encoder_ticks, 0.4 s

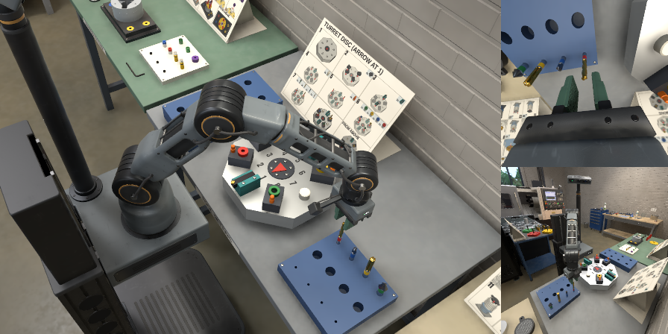R joints 38 34 88 0 58 -37, 461 -311 156, 0 0 -100, 0 100 0, 26. Torso joints 527. Base. Camera -91 -718 1153, 34 52 -78, 85 -52 2
2477,2430,3055,2044,2708,1624,26,527,0,0,2048

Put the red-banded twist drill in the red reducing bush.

2477,2467,3078,2045,2643,1624,26,527,0,0,2048
